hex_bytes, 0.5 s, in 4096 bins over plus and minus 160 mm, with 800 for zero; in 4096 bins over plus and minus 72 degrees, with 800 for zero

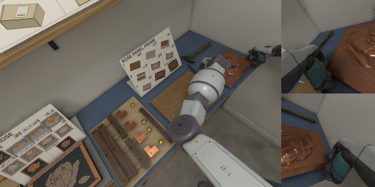R 671 791 680, 0 100 5, -5 -5 100, 12, tips 24 36 133, 26 81 136, 8 55 93. L 339 792 626, -1 100 5, 5 5 -100, 13, tips 23 -34 134, 26 -81 135, 9 -55 93. Base. Camera 1607, -14 84 53, 99 16 0

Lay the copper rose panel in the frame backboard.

9E674A57F800800800EA780080080080A7F18018008008006158A0583800800800EB78137ED7F7800800800800800800800800800
